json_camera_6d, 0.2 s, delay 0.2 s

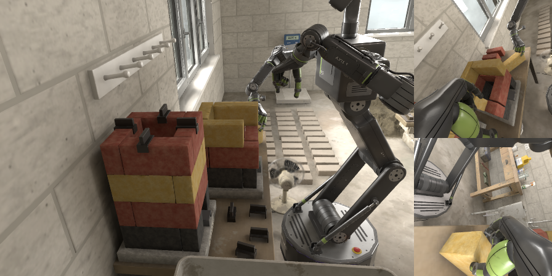R 273 -58 1709, -29 95 13, 62 30 -72, 32, tips 16 15 125, 16 78 125, 6 45 63, -10 42 56, -22 42 51. L 283 -164 1091, 7 89 44, 60 32 -73, 44, tips 15 -7 124, 15 -87 126, 6 -43 74, -10 -40 66, -21 -39 59. Base. Camera 813, -7 -89 -44
{"right": {"position": [0.273, -0.058, 1.709], "rotation": [0.724, 0.130, 0.677, 0.624, 0.296, -0.724], "gripper": 0.032, "thumb": [0.016, 0.015, 0.125], "index": [0.016, 0.078, 0.125], "middle": [0.006, 0.045, 0.063], "ring": [-0.010, 0.042, 0.056], "little": [-0.022, 0.042, 0.051]}, "left": {"position": [0.283, -0.164, 1.091], "rotation": [0.794, -0.315, 0.520, 0.604, 0.316, -0.731], "gripper": 0.044, "thumb": [0.015, -0.007, 0.124], "index": [0.015, -0.087, 0.126], "middle": [0.006, -0.043, 0.074], "ring": [-0.010, -0.040, 0.066], "little": [-0.021, -0.039, 0.059]}, "base": [0.000, 0.000, 0.000]}

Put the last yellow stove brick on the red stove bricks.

{"right": {"position": [0.274, -0.061, 1.710], "rotation": [0.728, 0.128, 0.673, 0.620, 0.297, -0.727], "gripper": 0.017, "thumb": [0.017, 0.045, 0.117], "index": [0.019, 0.046, 0.116], "middle": [0.006, 0.044, 0.063], "ring": [-0.010, 0.042, 0.056], "little": [-0.021, 0.042, 0.051]}, "left": {"position": [0.282, -0.165, 1.101], "rotation": [0.794, -0.315, 0.520, 0.605, 0.317, -0.731], "gripper": 0.042, "thumb": [0.015, -0.010, 0.124], "index": [0.015, -0.087, 0.126], "middle": [0.006, -0.043, 0.074], "ring": [-0.010, -0.040, 0.065], "little": [-0.021, -0.039, 0.059]}, "base": [0.000, 0.000, 0.000]}
